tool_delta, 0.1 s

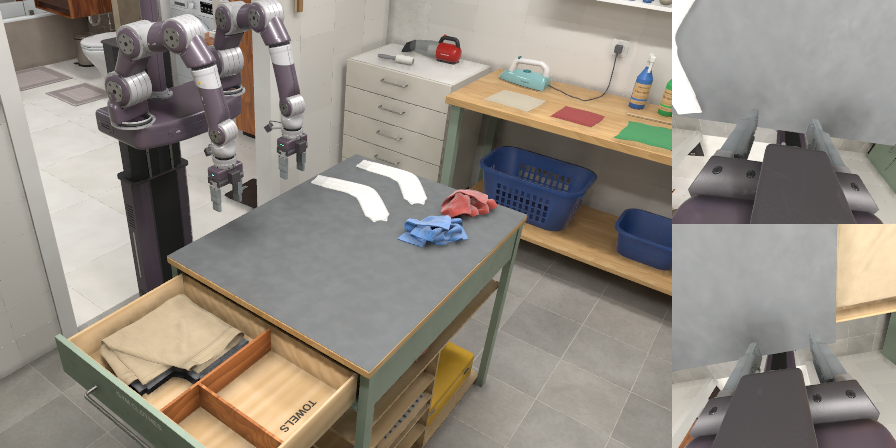R -284 890 1547, 0 100 0, -62 0 -78, 70. L -105 888 1763, 1 100 0, -63 0 -78, 70. Base. Camera 1911, 2 52 85, 100 -4 0

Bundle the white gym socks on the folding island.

R501498500500500500500 L501498501500500500500 B503524500
